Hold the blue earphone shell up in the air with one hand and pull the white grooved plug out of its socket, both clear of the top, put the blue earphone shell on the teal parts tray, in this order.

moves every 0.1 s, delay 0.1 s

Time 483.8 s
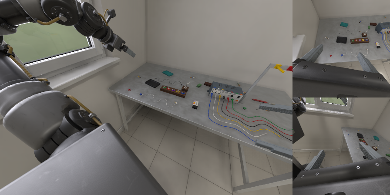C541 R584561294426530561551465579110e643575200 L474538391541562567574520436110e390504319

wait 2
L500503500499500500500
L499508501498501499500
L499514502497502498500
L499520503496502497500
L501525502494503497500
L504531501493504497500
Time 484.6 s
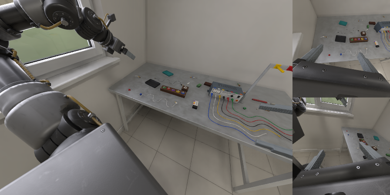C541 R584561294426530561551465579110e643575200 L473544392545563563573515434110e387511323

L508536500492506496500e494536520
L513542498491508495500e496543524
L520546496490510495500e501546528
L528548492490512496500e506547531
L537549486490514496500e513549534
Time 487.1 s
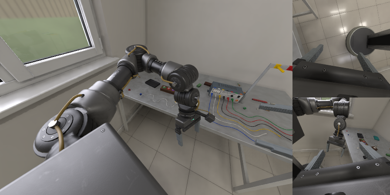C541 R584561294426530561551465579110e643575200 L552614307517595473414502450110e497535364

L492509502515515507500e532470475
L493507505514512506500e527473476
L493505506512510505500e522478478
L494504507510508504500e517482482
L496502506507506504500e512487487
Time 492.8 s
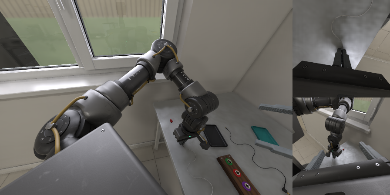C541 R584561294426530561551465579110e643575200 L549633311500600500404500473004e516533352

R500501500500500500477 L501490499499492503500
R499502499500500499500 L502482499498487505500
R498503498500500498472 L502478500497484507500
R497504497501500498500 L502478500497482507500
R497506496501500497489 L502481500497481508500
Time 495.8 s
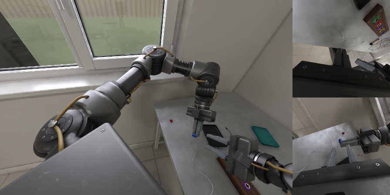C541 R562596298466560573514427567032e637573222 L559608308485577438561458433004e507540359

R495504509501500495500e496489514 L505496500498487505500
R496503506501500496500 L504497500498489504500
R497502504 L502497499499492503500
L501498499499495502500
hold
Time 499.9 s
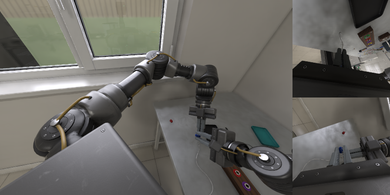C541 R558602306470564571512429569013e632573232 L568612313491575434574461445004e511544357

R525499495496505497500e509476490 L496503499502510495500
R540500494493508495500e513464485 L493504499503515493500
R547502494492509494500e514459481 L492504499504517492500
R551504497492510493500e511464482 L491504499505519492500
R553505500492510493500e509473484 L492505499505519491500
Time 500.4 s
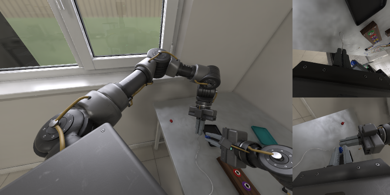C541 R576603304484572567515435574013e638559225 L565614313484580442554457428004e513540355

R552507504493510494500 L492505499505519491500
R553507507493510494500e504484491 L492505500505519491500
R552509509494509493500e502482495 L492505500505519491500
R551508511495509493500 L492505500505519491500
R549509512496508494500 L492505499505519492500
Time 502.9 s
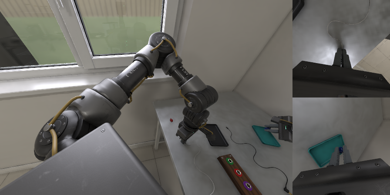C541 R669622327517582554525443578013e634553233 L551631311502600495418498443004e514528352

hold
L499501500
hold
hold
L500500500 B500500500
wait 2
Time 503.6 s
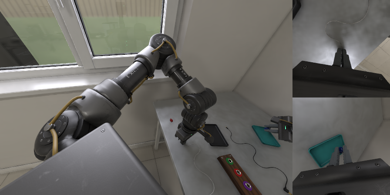C541 R669622327517582554525443578013e634553233 L550632311503600496417500445004e514529352

hold
R501509497500501499500 L500500500500500500518
R501518494e503505495
R502522493e504505495
R502515495e501502497
R500508497
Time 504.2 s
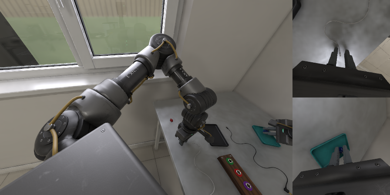C541 R670627326518582554526443578013e635553232 L550630311503600496417500445022e513528352

hold
hold
hold
R500502500499499500510 L500488501500500500506
R500500501499499500504 L501475502499499501508
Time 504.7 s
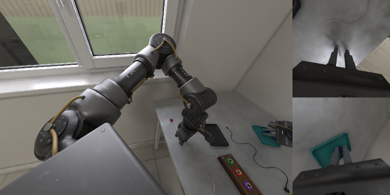C541 R670628325519581555525442577013e635554231 L551631311503600496417500445022e514528352

R500499501e499494503 L502466502498493503500e492486500
R499499499e499493501 L504466501497487506500e493476496
R499498498e502492498 L505470502496483508500
R498499495500500500504e504493493 L505475502496483508500
R499498493e504494492 L505480500496484508500
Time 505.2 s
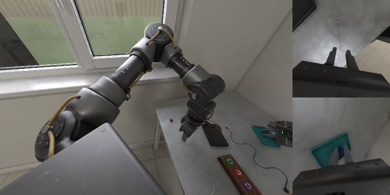C541 R670628325518582554525443578017e635552231 L552617312496600491427491432030e510519350

R498498493500500500506 L504483501496485507500
R498496494 L504485501497487506500
R497494493500500500504 L503488500497489505500
R497485492 L503490500498491504500
R496477490500500500505 L502492500498493503500
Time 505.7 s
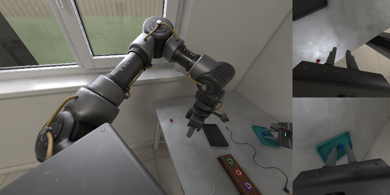C541 R669626322518582555525442578029e637549226 L554609312489598484446480418030e510516350

R496468488 L501495500499496502500
R495463487500500501504
R496463487
R496467488
R496474490
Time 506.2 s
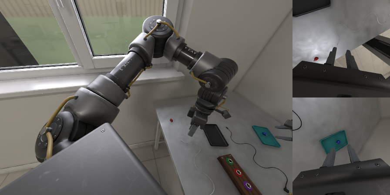C541 R667611316518582555525442578038e639538218 L554608312487598482450478416030e510516350

R497480493
R499488496
R500495499500500500503
R499499500
hold
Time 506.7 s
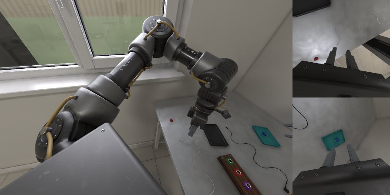C541 R666604313518582555525442578041e639535216 L554608312487598482450478416030e510516350

hold
hold
hold
hold
hold
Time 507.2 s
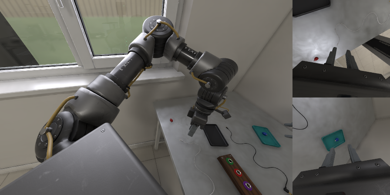C541 R666604313518582555525442578041e639535216 L554608312487598482450478416030e510516350

hold
hold
hold
hold
hold
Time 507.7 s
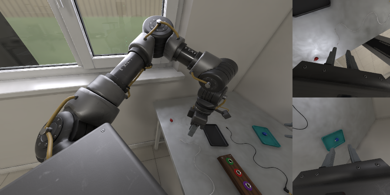C541 R666604313518582555525442578041e639535216 L554608312487598482450478416030e510516349

done
